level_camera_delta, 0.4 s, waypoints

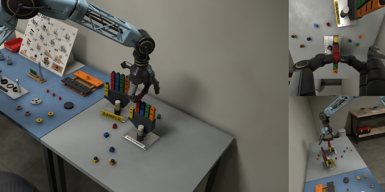R 39 815 1123, 3 100 4, 60 -4 80, 11, tips 0 -20 157, 30 104 173, 0 15 159, -30 94 176. Base. Camera 1022, 4 58 81, 100 -7 0

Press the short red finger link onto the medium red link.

R500510500500500500489t500513493i500505497m500477487r500500500 B500500500
